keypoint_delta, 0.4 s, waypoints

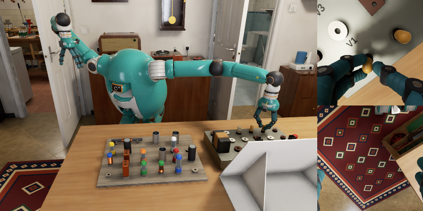R -500 295 1216, 0 100 0, 89 0 -45, 126, tips 0 -75 146, 12 74 147, -12 74 147. L 509 523 915, 0 100 0, -77 0 64, 6, tips 0 12 146, 12 -12 147, -12 -11 147. Base. Camera 610, 0 41 91, 100 0 0

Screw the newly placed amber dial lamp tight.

R500500500 L499498499482500495518500506t500507500i500493500m500493500 B500500500
